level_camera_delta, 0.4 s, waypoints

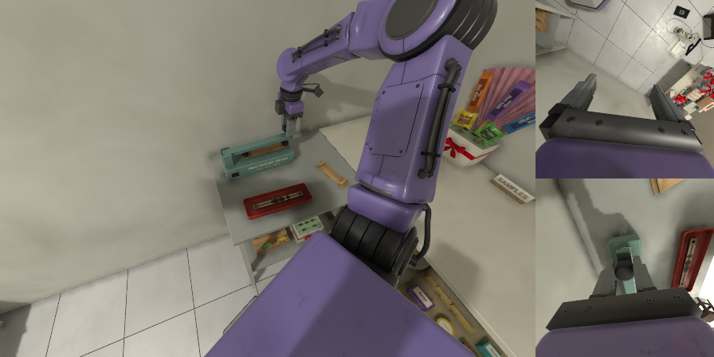R 71 438 564, 0 100 0, 36 0 -93, 31. L -573 280 -69, 0 100 0, -71 0 -71, 94. Head -45 52. Camera 582, 0 79 61, 100 0 0

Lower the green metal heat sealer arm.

R501527500500501500490 L500500500 E500500
